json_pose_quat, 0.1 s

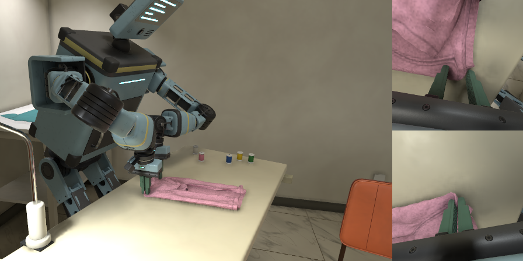R 308 -134 777, -2 11 -99, -99 -16 0, 5. L 270 -3 775, 10 -13 -99, -98 -17 -8, 32. Base. Camera 857 -1044 1303, -36 89 -27, 92 39 5
{"right": {"position": [0.308, -0.134, 0.777], "rotation": [0.038, -0.759, 0.648, 0.044], "gripper": 0.005}, "left": {"position": [0.270, -0.003, 0.775], "rotation": [0.014, 0.760, -0.645, 0.080], "gripper": 0.032}, "base": [0.000, 0.000, 0.000]}

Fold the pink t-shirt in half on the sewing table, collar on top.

{"right": {"position": [0.308, -0.135, 0.774], "rotation": [0.036, -0.759, 0.649, 0.044], "gripper": 0.006}, "left": {"position": [0.272, -0.003, 0.774], "gripper": 0.029}}
